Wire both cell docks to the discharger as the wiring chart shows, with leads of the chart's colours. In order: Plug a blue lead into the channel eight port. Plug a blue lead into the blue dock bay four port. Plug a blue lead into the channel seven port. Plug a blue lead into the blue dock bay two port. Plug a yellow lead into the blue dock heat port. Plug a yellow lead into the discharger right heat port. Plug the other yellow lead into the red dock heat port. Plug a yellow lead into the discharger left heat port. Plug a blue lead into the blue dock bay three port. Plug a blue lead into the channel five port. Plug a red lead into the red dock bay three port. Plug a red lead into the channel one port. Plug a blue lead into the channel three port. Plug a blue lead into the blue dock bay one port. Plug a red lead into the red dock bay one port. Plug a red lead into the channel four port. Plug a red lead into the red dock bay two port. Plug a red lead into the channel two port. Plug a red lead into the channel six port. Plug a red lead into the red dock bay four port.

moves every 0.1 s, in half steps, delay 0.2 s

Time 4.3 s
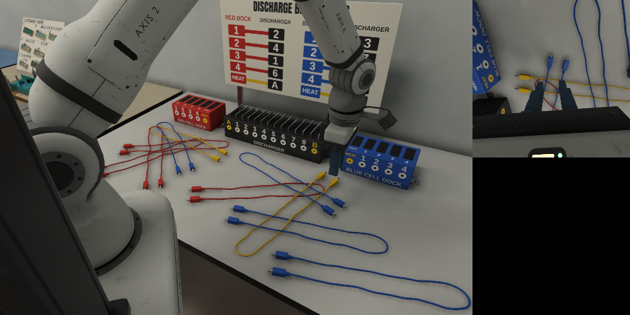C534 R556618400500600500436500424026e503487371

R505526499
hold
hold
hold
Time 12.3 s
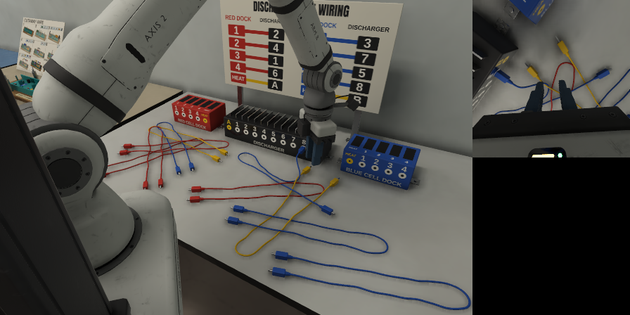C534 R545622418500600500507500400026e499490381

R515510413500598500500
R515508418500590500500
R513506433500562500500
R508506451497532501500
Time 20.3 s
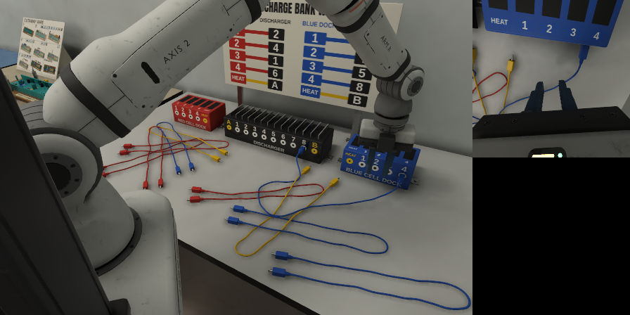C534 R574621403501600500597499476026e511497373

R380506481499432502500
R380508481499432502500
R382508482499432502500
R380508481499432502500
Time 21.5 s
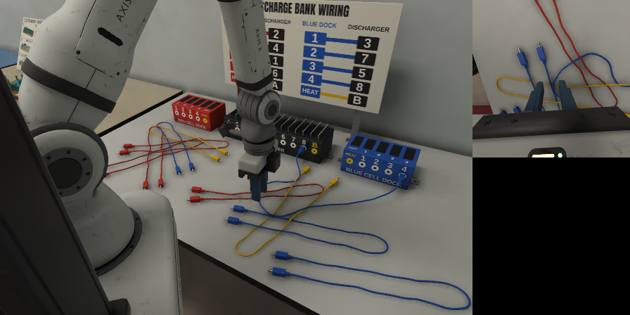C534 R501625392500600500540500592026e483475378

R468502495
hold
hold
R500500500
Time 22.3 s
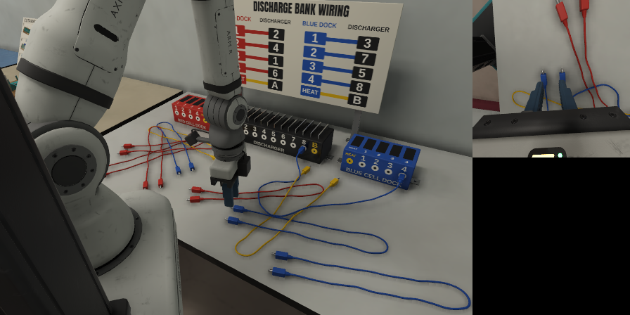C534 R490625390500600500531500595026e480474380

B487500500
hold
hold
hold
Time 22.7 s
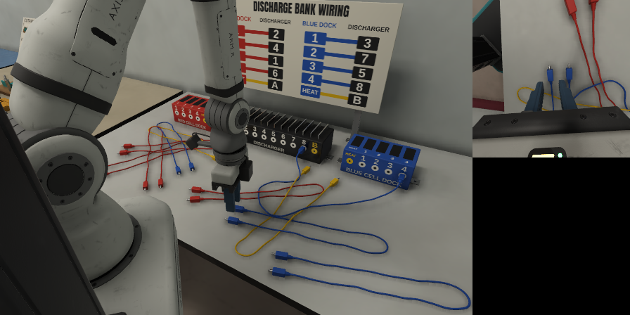C534 R491625385500600500531500595026e481474375

hold
hold
hold
hold
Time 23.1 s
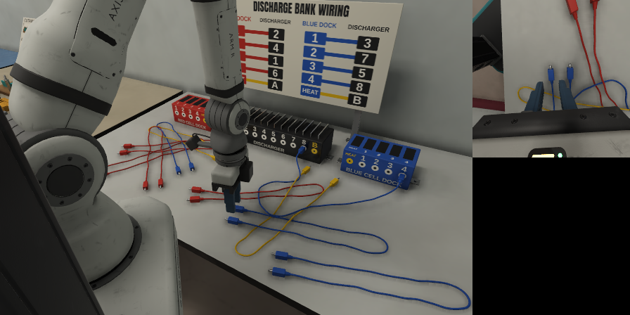C534 R491625385500600500531500595026e481474375

hold
hold
R499514502
R497530501
R497548501
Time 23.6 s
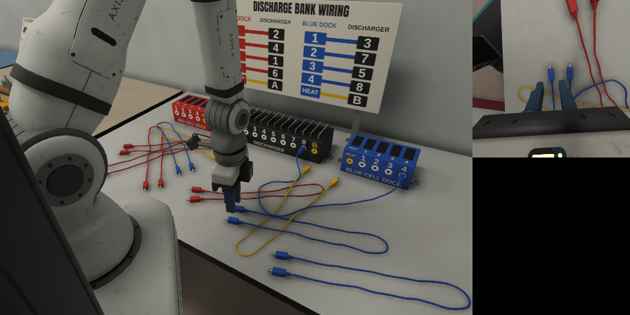C534 R491626385500600500531500595026e482475376

R500554500
R500546500500500500500
R500532500
R500516500
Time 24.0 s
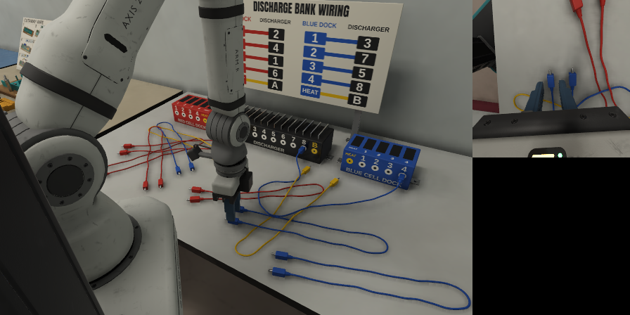C534 R491635385500600500531500595026e488484382

hold
R500500500
R498500499500500500474
hold
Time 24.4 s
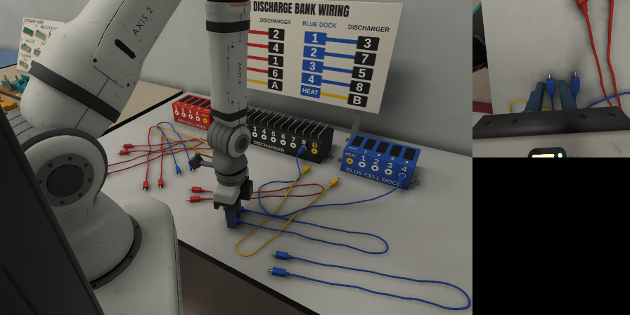C534 R491638385500600500531500595026e490486384

hold
hold
hold
hold
hold
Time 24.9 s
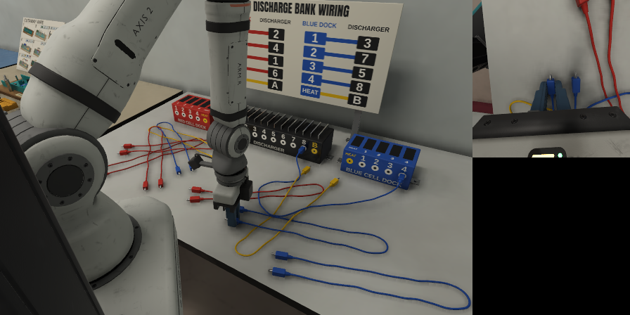C534 R491638385500600500531500595012e490486384

hold
R504480505
R509458512500502500500
R517434526500516500500
R526424539500536500500
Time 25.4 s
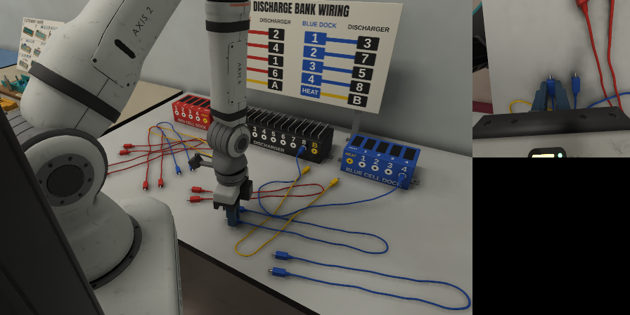C534 R492634386500600500531500595012e487482382

R540436562500562500500
R553458579500582500500
R561482593500594500500
R561496596500596500500
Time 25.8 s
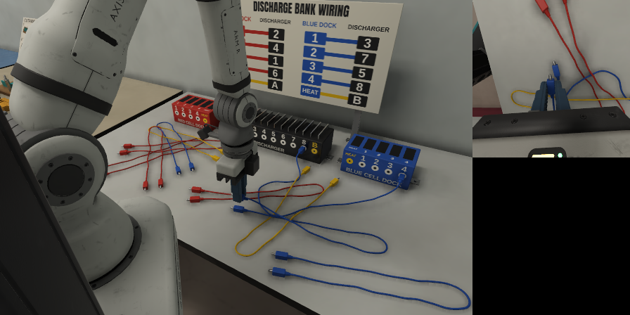C534 R498623395500600500559500581012e480475377

R561502596500596500500
R562502594500598500500
R562500594500598500500
R562500594500596500500
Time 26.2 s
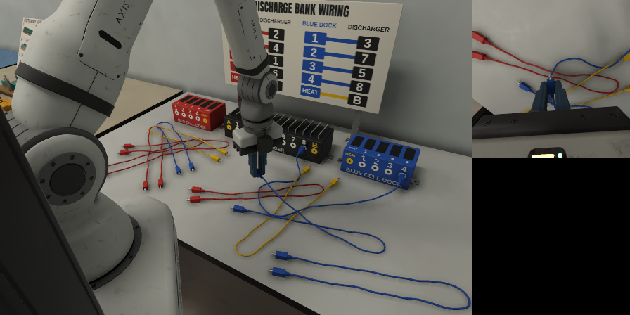C534 R512622417500600500598500518012e483481383

R562500594501590498500
R561504593501582498500
R554512584501556498500
R546524570500528500500
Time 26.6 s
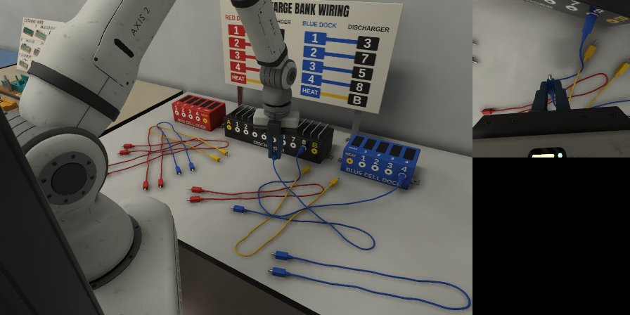C534 R523622434500600500593500463012e487491391

R532532547500510500500
R518532525
R506520509
R502508501
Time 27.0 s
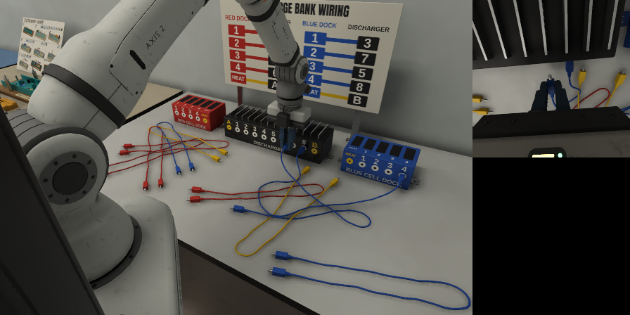C534 R531628446499600499583500445012e491501397

hold
hold
R505502508500498500500
R510506515
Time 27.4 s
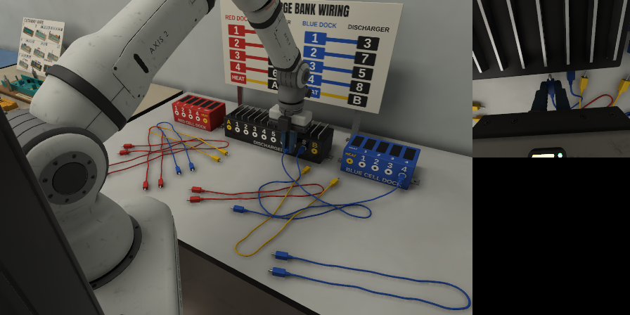C534 R532629447500600500584500445012e492502398

R510506518
R510502515
R509498512
R510500518
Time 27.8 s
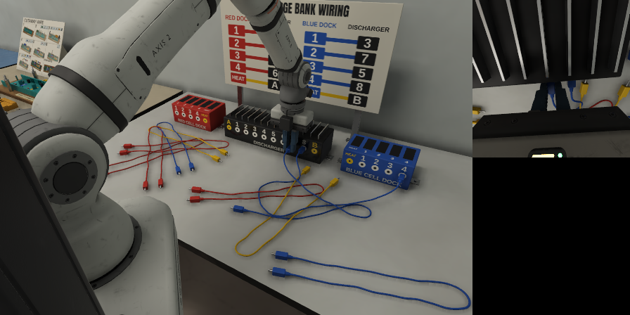C534 R534630450500600499584500446012e493505399

R510498518
R512500519
R512500519
R505498510
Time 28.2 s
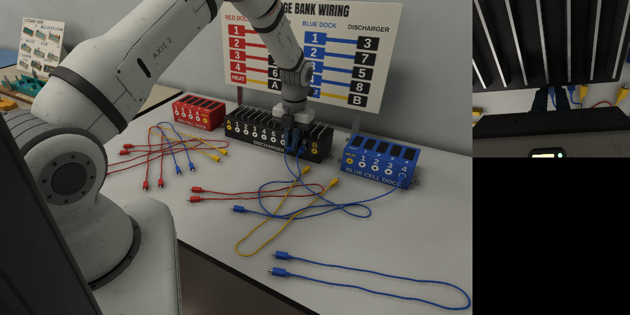C534 R535630451499600498584500446012e493507400

R501498505
R498498499
hold
hold
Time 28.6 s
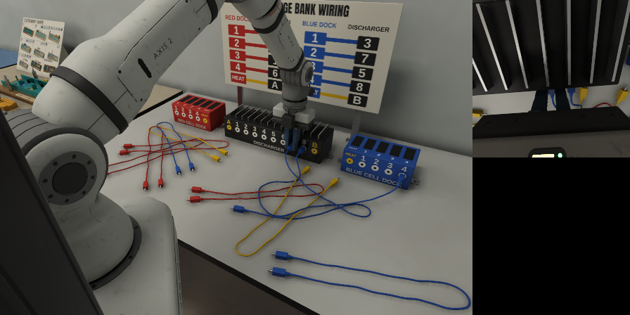C534 R535630451500600499584500446012e493506400

R497498498500500500514
hold
hold
hold
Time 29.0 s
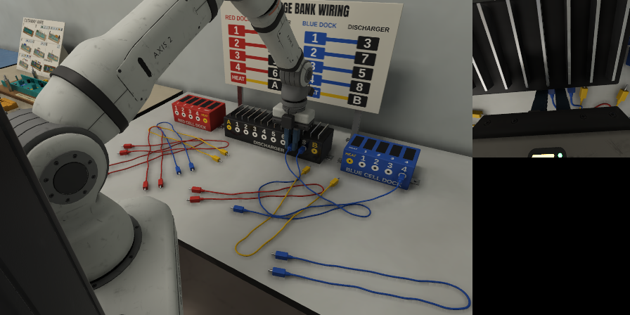C534 R534630451500600500584500446021e493506399

R501498498
R498482496
R495462490500498500500
R482450472500494500500
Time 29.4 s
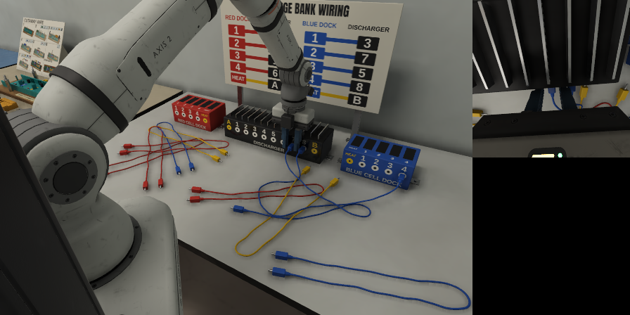C534 R534629451500600500584500446026e492505399

R470452454500484500500
R452474433500454500500
R442496418500424500500
R436510410499404502500
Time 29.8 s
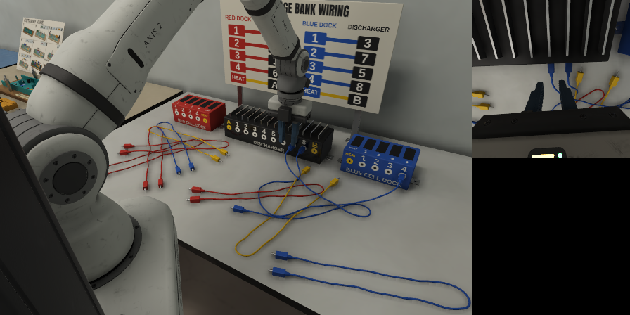C534 R527621440500600500594500465026e488493393

R437510408499398502500
R435510407502394501500
R435510407500394500500
R435510407500394500500
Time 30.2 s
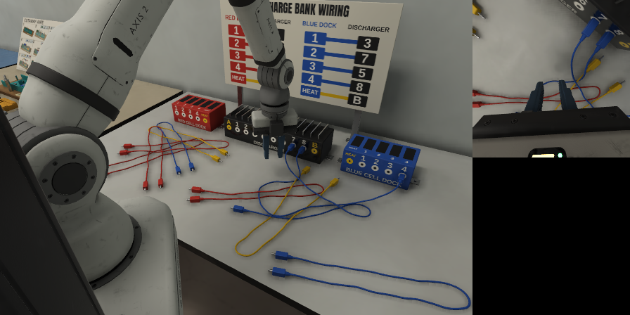C534 R515622424500600500596500527026e484484386

R436512410499396502500
R437512411499402502500
R440510417500416500500
R452506433500444500500
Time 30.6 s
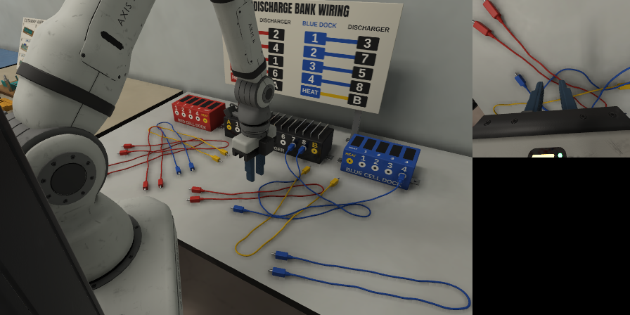C534 R502624406500600500555500584026e481478381

R467504454500472500500
R484504476
hold
hold
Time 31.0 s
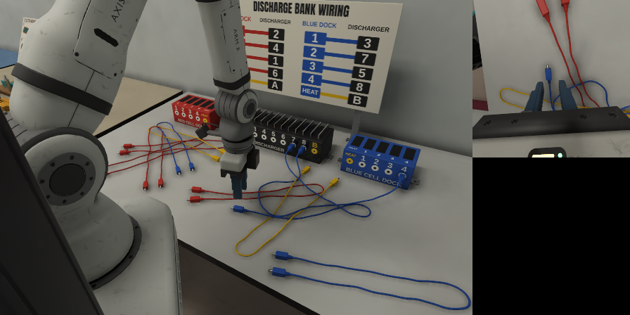C534 R495625395500600501531499595026e480476379

hold
R500514500
R498530499
R498546499
R498552499500502500500
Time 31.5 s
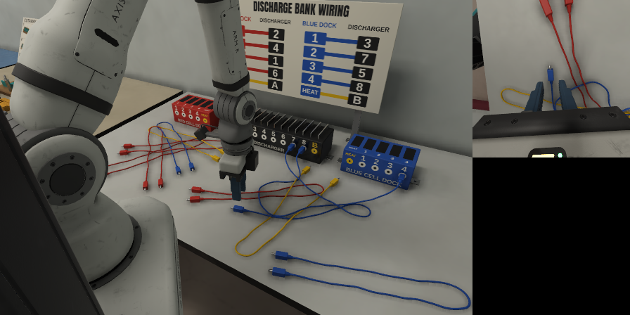C534 R495627395500600500531500595026e482478380

R500548500
R500534500
R500518500
R498506499500500500500
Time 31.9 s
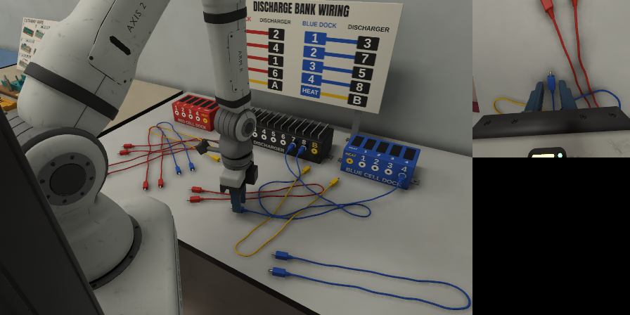C534 R494637395500600500532500595026e487486386

R500500500
R500498500500500500474
hold
hold
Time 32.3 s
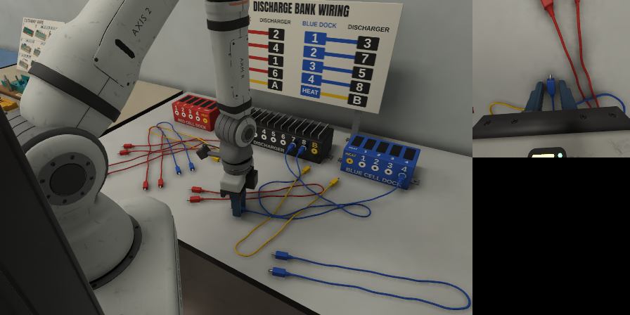C534 R494638395500600500532500595026e487487387

hold
hold
hold
hold
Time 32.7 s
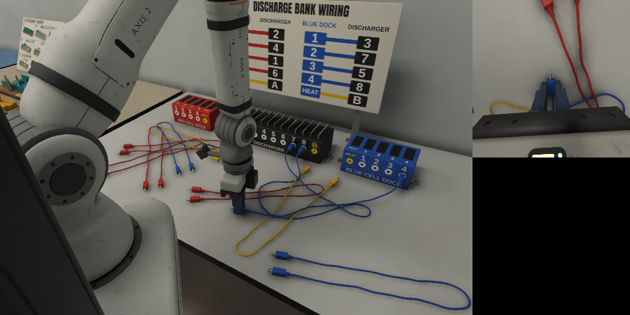C534 R494638395500600500532500595012e487487387

hold
R506480501
R515456502500502500500
R534430506500514500500
R550420509500528500500
R580436515500550500500
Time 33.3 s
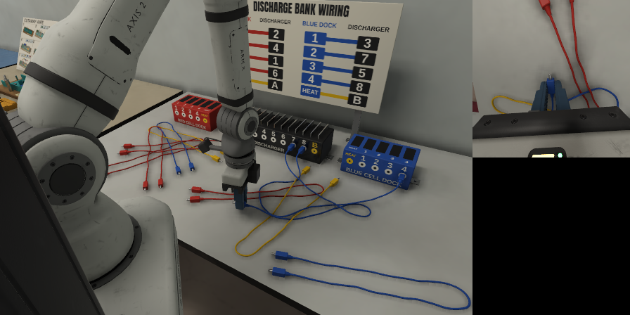C534 R497631395500600500535500594012e484480381

R601462519500568500500
R613486522497580501500
R615496523498582499500
R618498522498582499500
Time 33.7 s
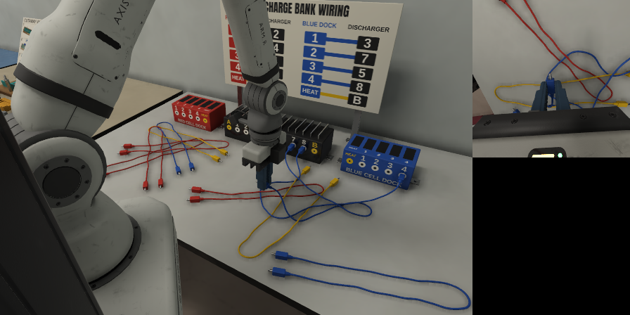C534 R519622400499600500576501565012e487478374

R618498522501580498500
R618500522501580498500
R615500523498582499500
R615500523498582499500
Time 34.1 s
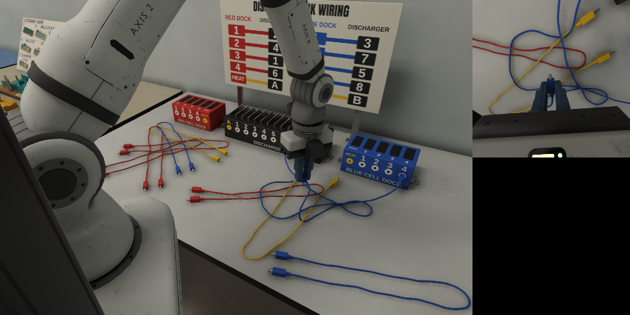C534 R540622404500600500598500520012e498485373

R617500524501580498500
R616500521501576498500
R613504522501568498500
R602514524500546500500
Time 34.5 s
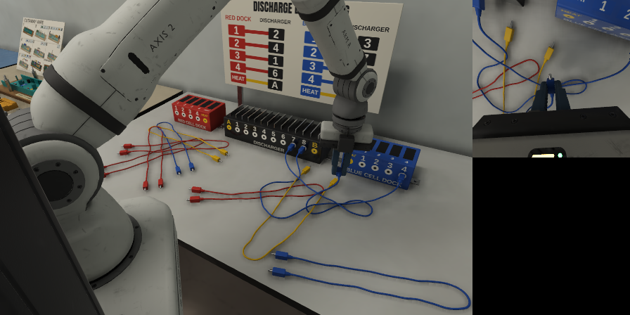C534 R563622408499600500594501465012e508496374

R585526526500522500500
R556534520499508497500
R527536514499502497500
R506522509
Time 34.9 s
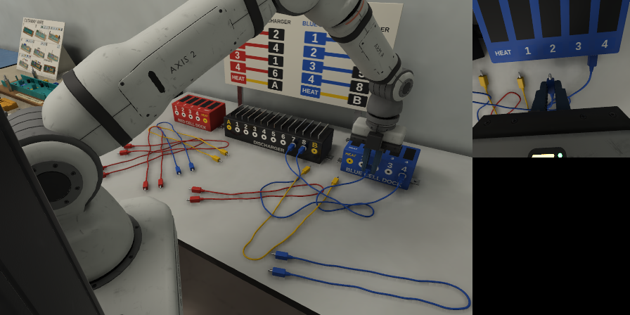C534 R581627413500600499583500445012e516511376

R502508504
hold
hold
hold
hold
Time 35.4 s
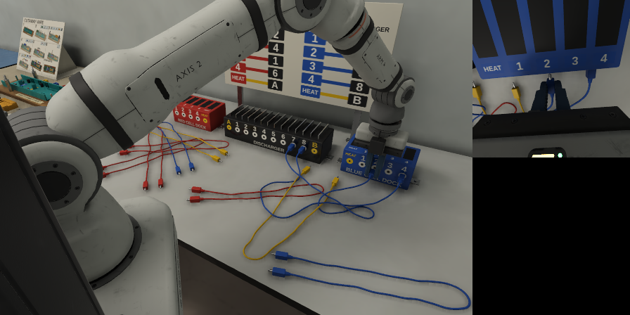C534 R582629414500600500584500445012e517514377

hold
R503502507
R506506513
R509506517
R510502515
R510498515
R509500517
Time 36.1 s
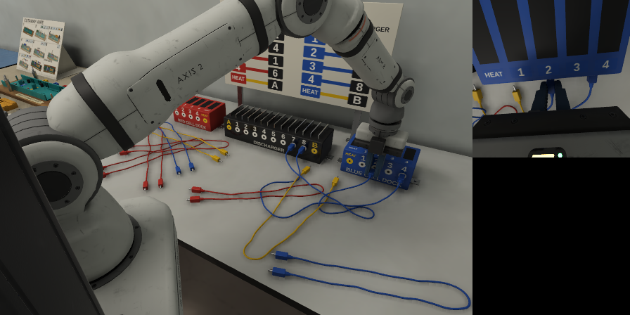C534 R583630416500600499584500445012e518517378

R510500518
R512500519
R510500518
hold
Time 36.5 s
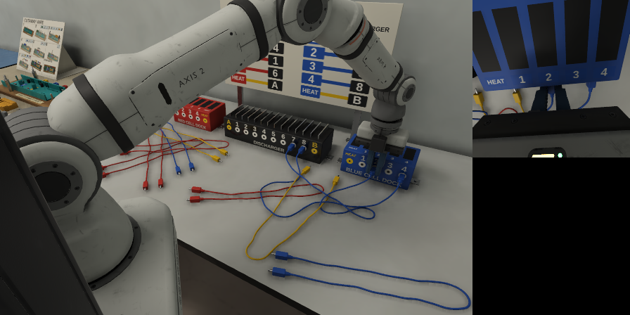C534 R584630418499600498584500445012e519520379

R501500505
R498500499
R497500498
hold
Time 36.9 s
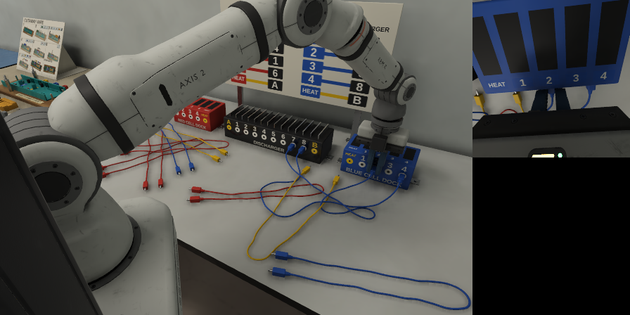C534 R585630418500600499584500445012e518519379

hold
R497498498500500500514
hold
hold
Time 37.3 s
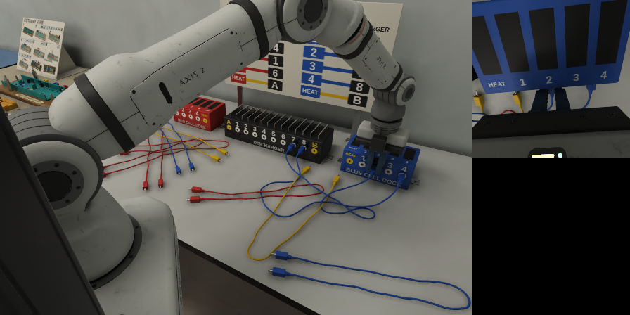C534 R585630418501600500583499445012e518519379

hold
hold
hold
R498496499
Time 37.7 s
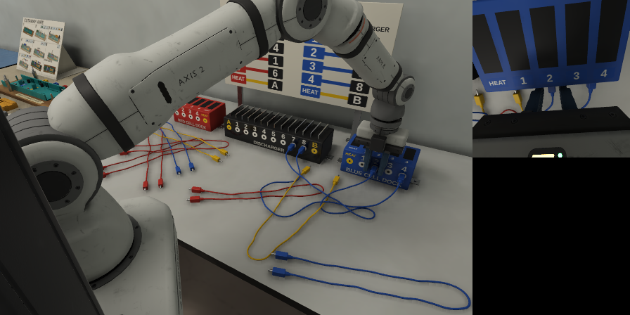C534 R584630418500600500584499445026e518518379

R498480496
R492460493
R471454494500498500500
R448464501
R421490511499496502500
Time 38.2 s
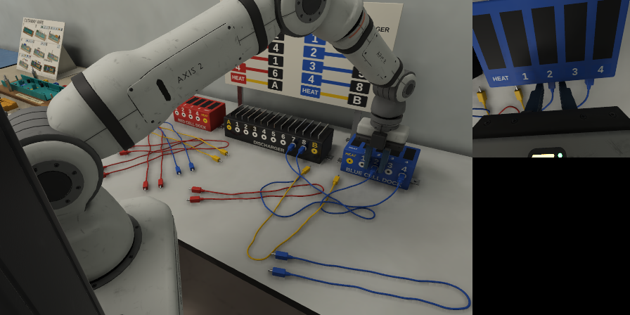C534 R583625417501600500584499445026e516512378

R410514518
R420522517499496502500
R441516513
R470508507
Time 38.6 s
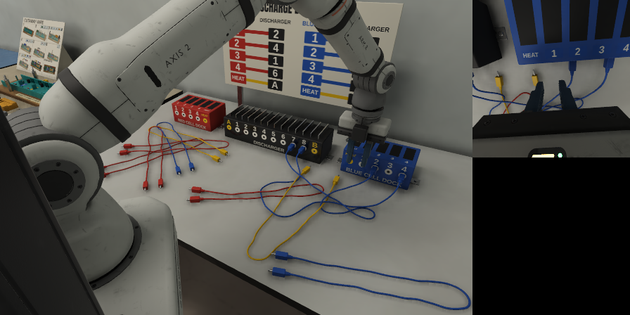C534 R566625420500600499585500447026e509503380

R487504502
hold
hold
hold
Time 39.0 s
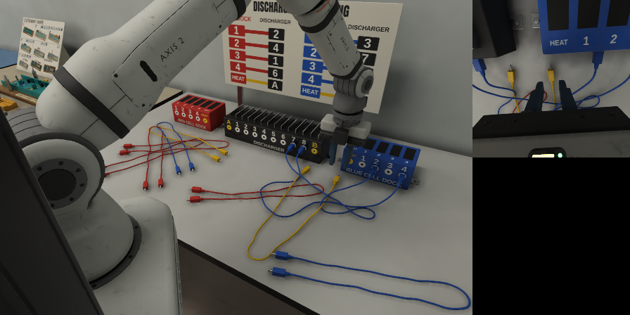C534 R562626421500600499585500448026e507502381

R502514501
R502532501500498500500
R501550498500496500500
R501556498500496500500
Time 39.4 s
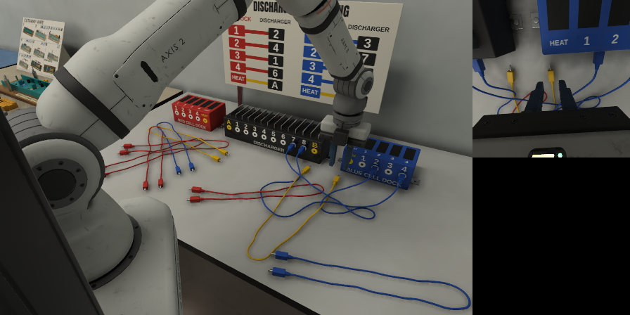C534 R562629421500600499586500448026e508504382

R501548498
R500534500501498498500
R500518500
hold
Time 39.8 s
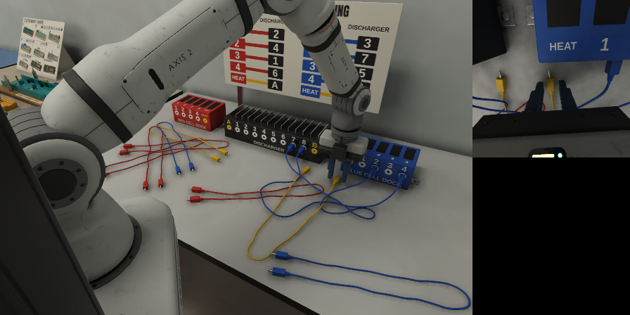C534 R562638421500600499587500450026e511510384

hold
R498500499500500500474
hold
hold
hold
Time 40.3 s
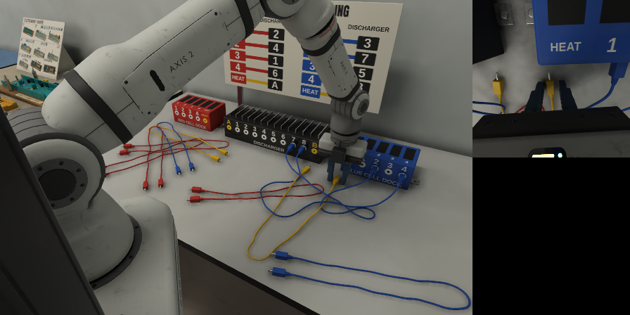C534 R562639420500600500587500450026e511511384

hold
hold
hold
hold
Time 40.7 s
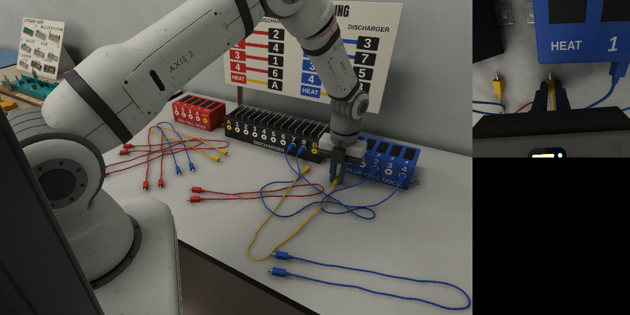C534 R562639420500600500587500450012e511511384

R502482501
R502462501
R503438502500504500500
R504428500499508502500
R512434503499508502500
R517456503500506500500
